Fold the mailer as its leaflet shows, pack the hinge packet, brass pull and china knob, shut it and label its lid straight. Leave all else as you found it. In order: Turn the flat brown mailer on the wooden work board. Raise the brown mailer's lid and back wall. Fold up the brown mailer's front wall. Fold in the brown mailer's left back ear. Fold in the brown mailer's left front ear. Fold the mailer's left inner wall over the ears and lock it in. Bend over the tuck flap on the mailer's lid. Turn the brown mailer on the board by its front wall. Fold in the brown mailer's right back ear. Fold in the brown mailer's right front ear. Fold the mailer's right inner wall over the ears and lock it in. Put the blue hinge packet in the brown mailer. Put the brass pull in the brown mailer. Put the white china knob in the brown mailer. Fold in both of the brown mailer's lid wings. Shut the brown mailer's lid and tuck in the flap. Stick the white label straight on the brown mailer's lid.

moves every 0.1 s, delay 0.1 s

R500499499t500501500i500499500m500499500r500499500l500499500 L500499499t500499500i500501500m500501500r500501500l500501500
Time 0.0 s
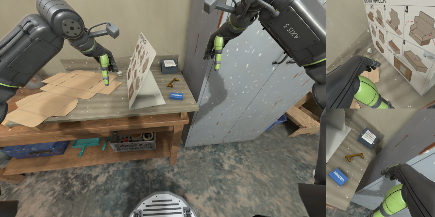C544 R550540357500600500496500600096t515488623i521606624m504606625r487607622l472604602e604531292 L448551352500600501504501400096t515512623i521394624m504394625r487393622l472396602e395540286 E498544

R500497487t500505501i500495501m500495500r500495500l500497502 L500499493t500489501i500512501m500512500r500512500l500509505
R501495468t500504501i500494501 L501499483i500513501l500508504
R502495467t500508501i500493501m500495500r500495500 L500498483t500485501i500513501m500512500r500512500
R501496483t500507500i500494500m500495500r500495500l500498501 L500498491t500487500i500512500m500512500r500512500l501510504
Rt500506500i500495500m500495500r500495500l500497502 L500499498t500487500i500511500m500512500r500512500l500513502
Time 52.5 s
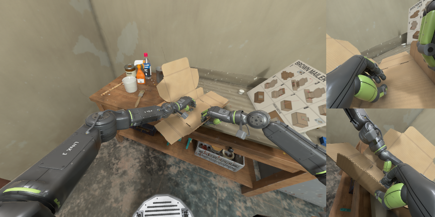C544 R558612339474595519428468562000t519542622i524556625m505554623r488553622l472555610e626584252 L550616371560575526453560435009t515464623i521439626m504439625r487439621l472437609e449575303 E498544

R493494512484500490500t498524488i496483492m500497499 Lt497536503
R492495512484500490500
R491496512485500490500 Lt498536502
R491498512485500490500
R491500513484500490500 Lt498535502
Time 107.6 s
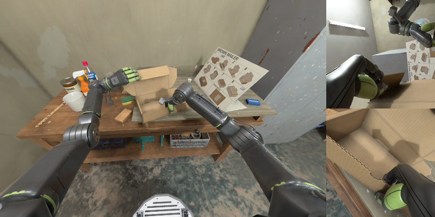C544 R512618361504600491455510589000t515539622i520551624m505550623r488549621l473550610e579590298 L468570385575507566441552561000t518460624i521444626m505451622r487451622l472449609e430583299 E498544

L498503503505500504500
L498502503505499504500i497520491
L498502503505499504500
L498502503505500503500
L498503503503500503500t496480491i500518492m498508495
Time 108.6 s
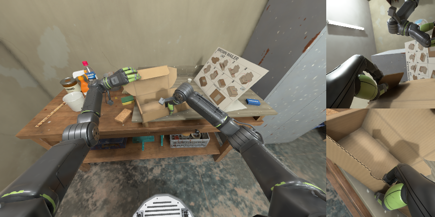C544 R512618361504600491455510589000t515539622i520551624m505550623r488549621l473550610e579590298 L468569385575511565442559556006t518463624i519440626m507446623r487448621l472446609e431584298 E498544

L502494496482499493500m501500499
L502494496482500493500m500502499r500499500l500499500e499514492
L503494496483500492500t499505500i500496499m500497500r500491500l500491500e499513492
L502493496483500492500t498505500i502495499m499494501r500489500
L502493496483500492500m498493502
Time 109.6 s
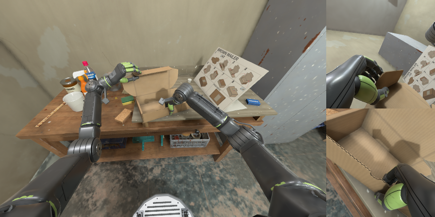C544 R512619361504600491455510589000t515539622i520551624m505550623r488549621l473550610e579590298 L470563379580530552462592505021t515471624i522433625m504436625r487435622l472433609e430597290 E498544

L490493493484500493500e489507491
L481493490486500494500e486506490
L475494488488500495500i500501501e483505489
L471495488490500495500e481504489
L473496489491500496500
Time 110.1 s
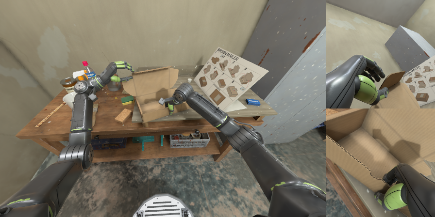C544 R512618361504600491455510589000t515539622i520551624m505550623r488549621l473550610e579590298 L459560373583534544472594481022t515471624i521434626m504435625r487434622l472433609e422600285 E498544

L484497493495500498500
hold
hold
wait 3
L500501501
hold
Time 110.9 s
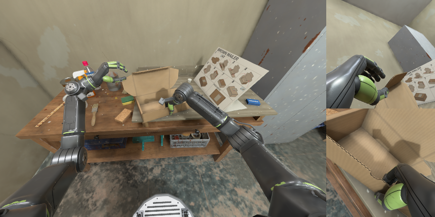C544 R512618361504600491455510589000t515539622i520551624m505550623r488549621l473550610e579590298 L455559371584534542473594477022t515471624i521435626m504435625r487434622l472433609e419600283 E498544

hold
hold
R501513497t502515494i500492497m500497499r500499499
R501510497t500499500i500499500m500499500r500499500
R500507497t500498500i500502500m500502500r500502500l500502500
R500504497t500496500i500504500m500504500r500504500l500505500 L498498497
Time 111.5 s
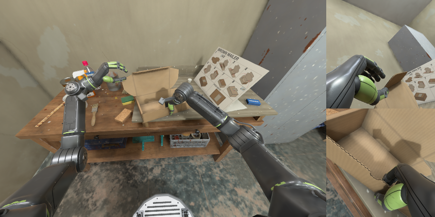C544 R512618360505599490455511589000t515536623i520551624m505551623r487549621l473551610e579589298 L455560371584534542473594477022t515471624i521435626m504435625r487434622l472433609e419600283 E498544

R501500496t500493500i500511500m500509500r500513500l500513501 L485492484499498501500
R501497496t500492501i501514501m500511501r500509500l500512500 L471485470498497503500
R500493497t500496502i501515502m499509502r500510501l500508499 L467478462498495505500
R500488499i501512502r500506501l500505499 L470473461498494506500
R500474500i501503501l500504500 L475470462497494506500
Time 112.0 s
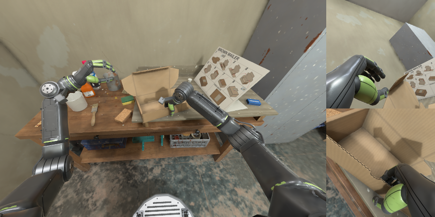C544 R512616359505599489455512589021t515529624i521567625m504563625r487563621l473564609e579588298 L441552357578541547469591472022t515471624i521435626m504435625r487434622l472433609e406601272 E498544

R502460499t500507500i500497500m500496500r500496500l500495500 L481467462496494506500
R506453499501500502500m500495500r500495500l500495500 L487464461495493507500
R513455499502499504500t500506500i500496500m500495500r500495500l500494500 L493461460495492507500
R530467498505498507500t500504500i500496500m500496500r500496500 L501458461495492507500
R545481498508496511500t500502500i500496500 L508458462495492507500
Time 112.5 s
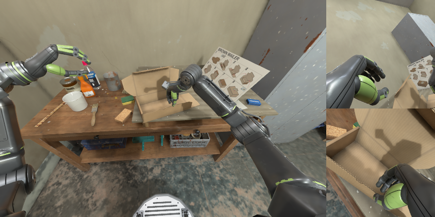C544 R519595359499600494454505588009t515536625i521563625m504558625r487559622l472560609e585581300 L434533336565555553463583459022t515471624i521435626m504435625r487434622l472433609e388590262 E498544

R553489498510496513500i500496500e551510469 L515459464494492507500
R553490498510496514500i500496500 L521460466493491507500
R548491498509496513500i500496500 L524464470493491507500
R543492499509496511500t500503499i500499500m500499500 L526470474493491506500e494453512
R531494499507497508500t499500500i500498500m500499500 L529476478492491506500e505456525
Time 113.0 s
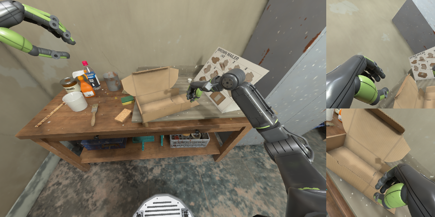C544 R544590360475596511449478583004t515538624i521558625m504556625r487557621l472559609e608586282 L444514319546570555461572442022t515471624i521435626m504435625r487434622l472433609e377564261 E498544

R515497500t500499500m500500501 L535481481491490506500
R503499500500500501500t500499500m500501500 L539488485491489506500
L541499490490488507500
L541512496489488507500
L537527503490488506500
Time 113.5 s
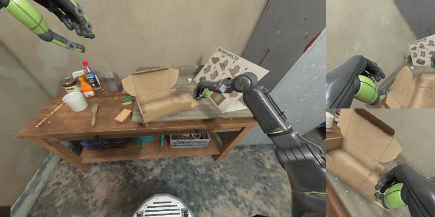C544 R547589360472595513449474582004t515538624i521556625m504557625r487557621l472559609e610587279 L464513313525584548467554422022t515471624i521435626m504435625r487434622l472433609e389539279 E498544

L531538509490489505500e523488520
R500499499 L522544513491491504500e517500515
L515547515492492503500e513510513
L510549516493493503500e509517511
L507549517493494502500
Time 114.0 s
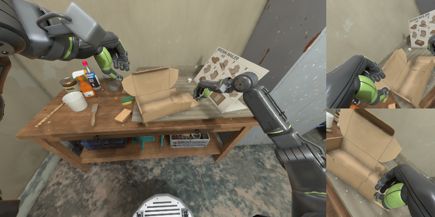C544 R547589360472595513449474582004t515538624i521556625m504557625r487557621l472559609e610586279 L475537320510593536479538410022t515471624i521435626m504435625r487434622l472433609e398540288 E498544

L505549517494495502500
L502550517495495502500
L500549517496495501500
L498549517496495501500
L497549517495495501500e500525498
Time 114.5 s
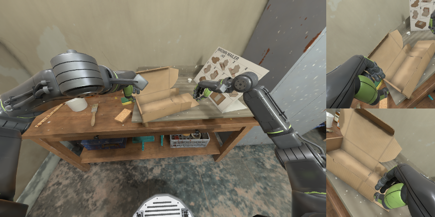C544 R547589360472595513449474582004t515538624i521556625m504557625r487557621l472559609e610586279 L476565330504596527487528405022t515471624i521435626m504435625r487434622l472433609e399555290 E498544

L497549518495496501500e500523497
L497549518496496501500e499525496
L496544515497496501500e502520497
L498524508e501511498
hold
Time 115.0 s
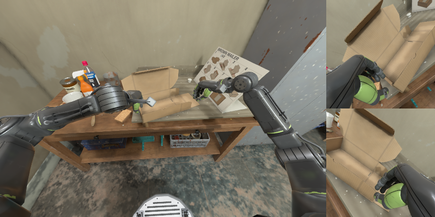C544 R547589359472595513449474582004t515538624i521556625m504557625r487557621l472559609e610587279 L475588339501598521493521402022t515471624i521435626m504435625r487434622l472433609e399566288 E498544

hold
hold
L499499499
hold
L508502504500495500500
L519506512500488500500
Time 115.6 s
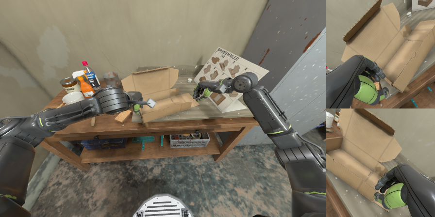C544 R547589360472595513449474582004t515538624i521556625m504557625r487557621l472559609e610587279 L475589339501598521494521402022t515471624i521435626m504435625r487434622l472433609e401566289 E498544

L527508516500484501500
L528509517500483501500
L527509517500484500500
L526509516500484500500t500499501i500503500m500502501r500503500l500502500
L521514513498486500500t501497500i500504499m499500500
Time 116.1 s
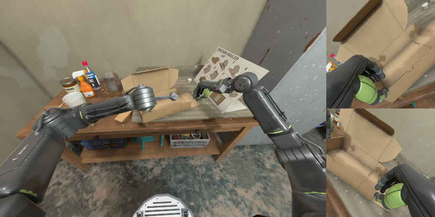C544 R547589359472595513449474582004t515538624i521556625m504557625r487557621l472559609e610587278 L489594348495598519523520405022t515471624i521435626m504435625r487434622l472433609e425569301 E498544

L513520510494491498500t500500501i500503499m500501500e524506505
L505525506491495496500t500495500i500505500m500505500r500505500l501505500e509509500
L500526503490498495500m500505500e503511498
L499525501490500495500t500495500m500505500
L498523500490501496500t501492498i500503499m500502499l500501500
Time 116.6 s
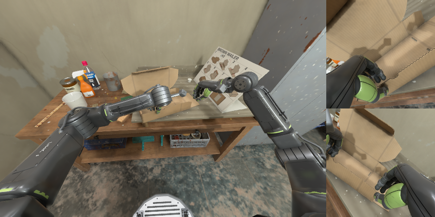C544 R547589359472595513449474582004t515538624i521556625m504557625r487557621l472559609e610586279 L494606352498600504535505406011t515466625i521441626m504440625r487441622l473438609e432574301 E498544

L498522500490500496500t500499500i500500499m500501500
L498522500491500496500i500499500
L499516500494500497500
hold
hold
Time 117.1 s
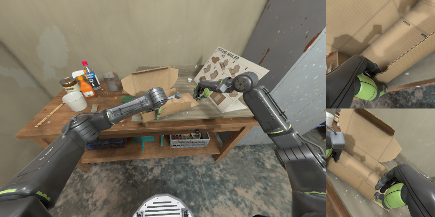C544 R547589359472595513449474582004t515538624i521556625m504557625r487557621l472559609e610586279 L494616352504599489535488407008t515464624i521442625m504441625r487441622l473439609e432578300 E498544

Lt500498500i500502500m500502500r500503500l500502500
Lt500495500i500505500m500505500r500505500l500505500
Lt500495500m500505500r500505500l500505500
Lt500495500i500505500m500505500r500505500l500505500
Lt500497499i500502499m500501499r500505500l500505500
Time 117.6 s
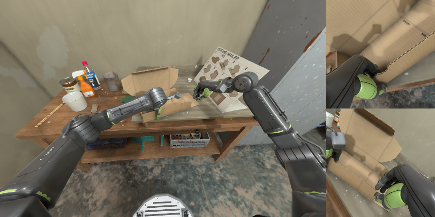C544 R547589359472595513449474582004t515538624i521556625m504557625r487557621l472559609e610586279 L494616352504599489535488407001t515461625i521445626m504445626r487446622l472444609e432578300 E498544

Lt501484494i499508497m500503498
Lt503471486i499514493m500506496r501505498
Lt505466482i498517492m501508496r502506497
hold
Li499518491m501508496l500501500
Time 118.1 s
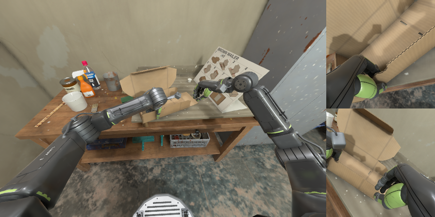C544 R547589359472595513449474582004t515538624i521556625m504557625r487557621l472559609e610586279 L494616352504599489535488407000t515459624i518446625m504447625r487449622l472448609e432578300 E498544

Lt505468483i503519491m500508496r501504498
Lt504468483r500502499l500501500
hold
hold
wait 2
L498498497499500500500
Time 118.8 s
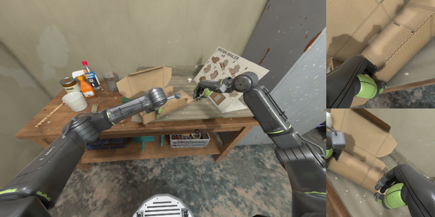C544 R547589359472595513449474582004t515538624i521556625m504557625r487557621l472559609e610586279 L494616352504599489535489407000t516458624i519445625m504448624r488451621l472449609e432578300 E498544

hold
hold
hold
R500499490503497503500 L494499501500508500500
R501499481507493505500 L489499503500516500500t502468483i500520491m501507497
R501499476508492506500 L487499503500519500500
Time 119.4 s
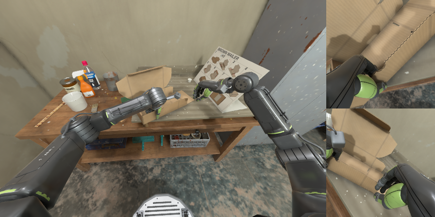C544 R547589357469594515447470579004t515538624i521556625m504557625r487557621l472559609e612588274 L492616352503599488527488404000t516458624i519445625m504448624r488451621l472449609e428578299 E498544

R501499477508492506500 L487499503500519499500
R501500478508492506500 L488499505500519499500i497519492
R502501479507491506500 L488499506500519500500e484494496
R504506481507492506500 L488499507500519500500e485493496
R507512486506493506500 L488499507500519499500i503521489
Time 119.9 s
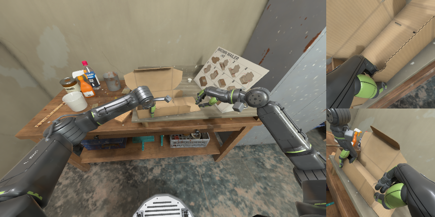C544 R548589346455587523441452565004t515538624i521556625m504557625r487557621l472559609e619592260 L486616356498599488491488401000t515458624i516446625m505447625r488451621l472449609e418576296 E498544

R512525499504495503500 L488499507500518499500
R514534511501498501500 L489499508500518500500t503469483i503522489r500502499
R509524510 L490499509500519500500t502469483i501521490m500506497
L491499510500519500500
L491499509500519500500
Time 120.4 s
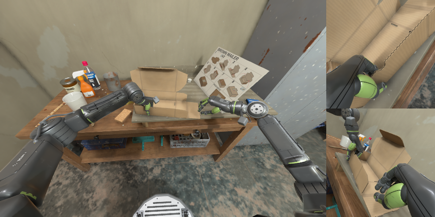C544 R554602347450583524440447559004t515538624i521556625m504557625r487557621l472559609e616598255 L480617361495599489457488410000t516458624i520445625m505448625r488452620l472449609e413575295 E498544

R499498498 L491498509500519500500
L492499510500519500500
L494499512500519500500
L494500512500519500500
L495500510500518500500
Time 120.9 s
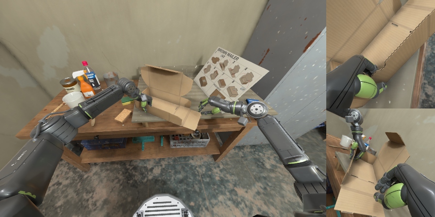C544 R554602347450583524440447559004t515538624i521556625m504557625r487557621l472559609e617598255 L477617367491599491429488431000t516458624i520445625m505448625r488452620l472449609e417573297 E498544

L495503507500514500500t500469483r501502499
L497507504500509500500
L497513501500504501500
L497518500i499519491m500504498
L496518500t503467483m500506497
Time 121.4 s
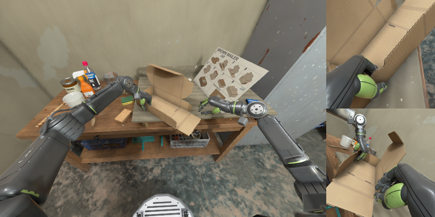C544 R554602347450583524440447559004t515538624i521556625m504557625r487557621l472559609e616598257 L476617372491599494417489445000t517459624i520446625m505449624r488454620l472449609e420573299 E498544

L496518499
Lt500466482i495517493
hold
hold
Lt498465482i492515493
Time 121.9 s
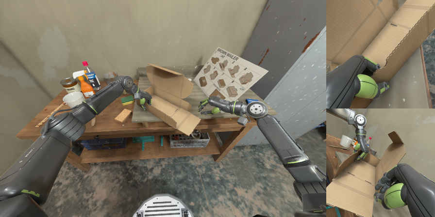C544 R554602347450583524440447559004t515538624i521556625m504557625r487557621l472559609e616598256 L476617373491600495417490444000t522461625i528448625m504453623r488454619l472449609e421573299 E498544

R499500501
R499500502
hold
hold
Li497517492
hold
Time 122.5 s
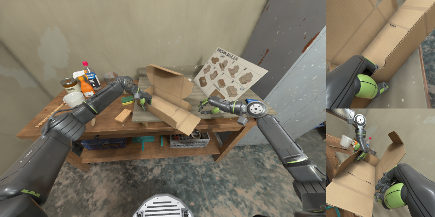C544 R554602348450583524439447559004t515538624i521556625m504557625r487557621l472559609e616598257 L476617372491599495417490445000t519460624i523447625m504452623r488454619l472449609e420573300 E498544

R502504511500499500500
R507511528500495500500 L495518499499500502500
R510516540500492500500
R509517544500492500500
R498514540500494499500
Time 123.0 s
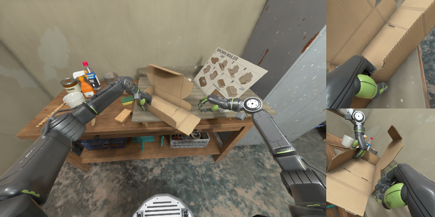C544 R557607360448583520435446554004t515538624i521556625m504557625r487557621l472559609e607599271 L476617372491599495417490446000t517460624i517448624m504451623r488454619l472449609e420573300 E498544

R480510533
R469507522
R468504507500500500500
R469504493501503499500
R470504481503509496500
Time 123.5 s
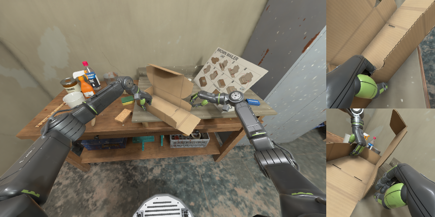C544 R545611370448583518432447551004t515538624i521556625m504557625r487557621l472559609e599600279 L476617372492599494417490446000t517460624i517448624m504451623r488454619l472449609e420573299 E498544

R470505477505513495500
R470506483506515495500
R470507492505516495500
R471507498504517496500
R473506502503518498500
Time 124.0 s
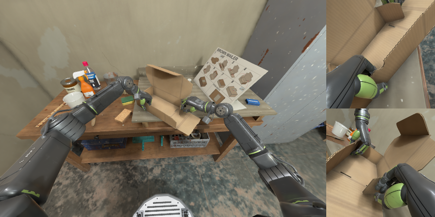C544 R530614363463585537443448563004t515538624i521556625m504557625r487557621l472559609e598609269 L476617372491599495417490446000t517460624i517448624m504451623r488454619l472449609e420573300 E498544

R475506505501519499500
R477505509500520500500
R480505512500520500500
R483504513500520499500e449516499
R486504513499520499500e459508504
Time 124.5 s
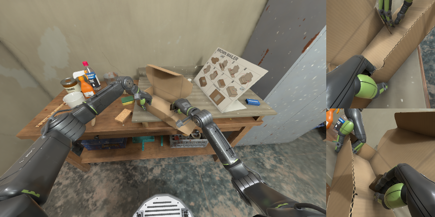C544 R519616366479584550468446578003t515538624i521556625m504556625r487557621l472559609e573621267 L476617372491599495417490446000t517460624i517448624m504451623r488454619l472449609e421573300 E498544

R487503514499520499500m500501501e469501510
R489502516500520499500e474496514
R491501518500519500500e477492517
R492501520500519500500e480488521
R493501522500519500500e480485525
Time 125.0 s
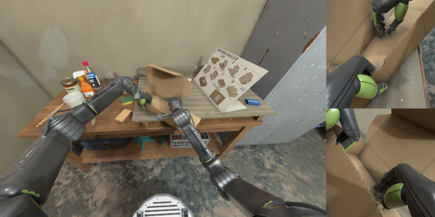C544 R513616374498585553498447585004t515538624i521556625m504557626r488556621l472559609e559619275 L476617372492599495417490446000t517460624i517448624m504451623r488454619l472449609e421573300 E498544

R493501526500518500500e477482527
R495501521500514500500e481484521
R498500511r500504501
R502499500499497500500m500501500e509499502
R506496490499488500500r500505502e531502498
